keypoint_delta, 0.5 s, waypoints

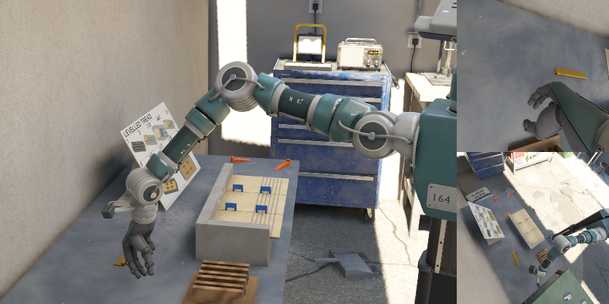R -193 736 1255, 35 88 -32, -60 47 64, 30, tips 16 25 124, 24 69 125, 6 69 126, -10 40 66, -21 39 59. Base. Camera 809, 0 32 95, 100 -1 0

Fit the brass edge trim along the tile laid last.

R487493633442548581412507559t500500500i500500500m500500500r500500500l500500499 B500500500
